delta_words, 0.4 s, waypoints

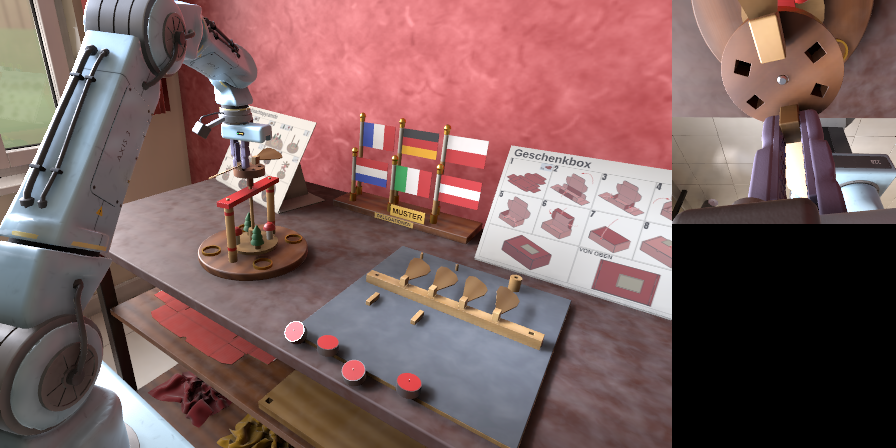R -210 256 900, 1 100 0, 92 0 -39, 11. Base. Camera 500, 1 41 91, 100 -3 0

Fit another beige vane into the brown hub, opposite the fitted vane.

R right 0 open 15 B500500500
